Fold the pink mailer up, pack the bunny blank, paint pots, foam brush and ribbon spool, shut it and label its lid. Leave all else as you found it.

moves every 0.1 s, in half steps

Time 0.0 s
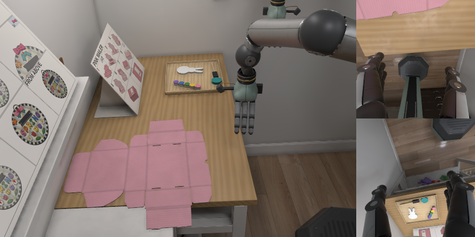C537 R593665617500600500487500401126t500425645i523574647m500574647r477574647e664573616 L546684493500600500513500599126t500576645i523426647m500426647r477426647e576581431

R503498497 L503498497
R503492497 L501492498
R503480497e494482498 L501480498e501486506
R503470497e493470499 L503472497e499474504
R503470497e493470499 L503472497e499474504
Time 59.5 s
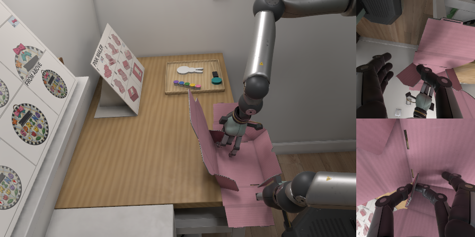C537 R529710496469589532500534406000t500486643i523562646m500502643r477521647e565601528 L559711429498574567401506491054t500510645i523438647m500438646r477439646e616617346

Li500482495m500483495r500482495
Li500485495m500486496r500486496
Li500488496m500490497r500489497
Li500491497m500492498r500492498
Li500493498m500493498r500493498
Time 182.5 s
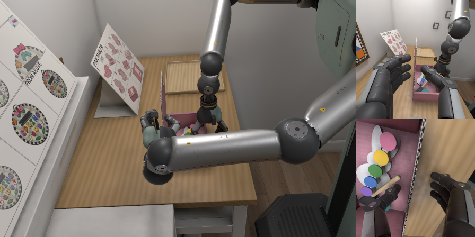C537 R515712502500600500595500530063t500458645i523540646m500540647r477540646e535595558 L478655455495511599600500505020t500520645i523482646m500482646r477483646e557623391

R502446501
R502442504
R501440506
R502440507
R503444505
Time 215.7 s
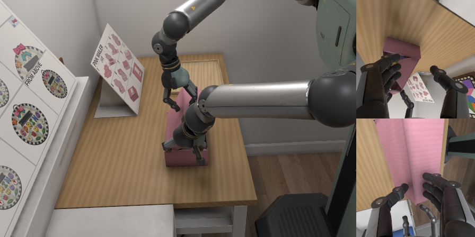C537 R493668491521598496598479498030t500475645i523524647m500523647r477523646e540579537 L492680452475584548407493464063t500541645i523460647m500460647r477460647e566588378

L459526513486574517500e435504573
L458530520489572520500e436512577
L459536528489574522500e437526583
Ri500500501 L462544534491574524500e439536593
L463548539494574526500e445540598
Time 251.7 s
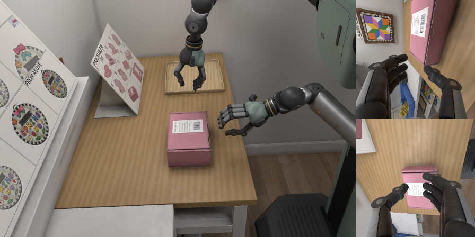C537 R498669531485599500599515500030t500475645i523523647m500523647r477523647e547571591 L529686483411545498545589501035t500527645i523475646m500475647r477474647e641686439

R514490514
hold
R500500497
hold
hold
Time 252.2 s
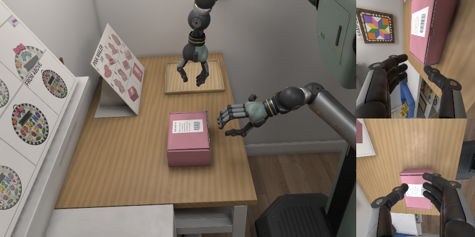C537 R501667534486599500599514500030t500475645i523523647m500523647r477523647e548571593 L529686483411545498545589501035t500527645i523475646m500475647r477474647e641686439

hold
hold
hold
hold
hold
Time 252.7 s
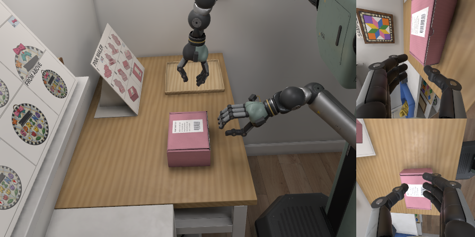C537 R501667534486599500599514500030t500475645i523523647m500523647r477523647e548571592 L529686483411545498545589501035t500527645i523475646m500475647r477474647e641686439

hold
hold
hold
hold
hold
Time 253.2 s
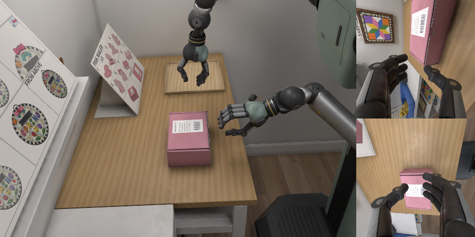C537 R501667534486599500599514500030t500475645i523523647m500523647r477523647e548571592 L529686483411545498545589501035t500527645i523475646m500475647r477474647e641686439

done
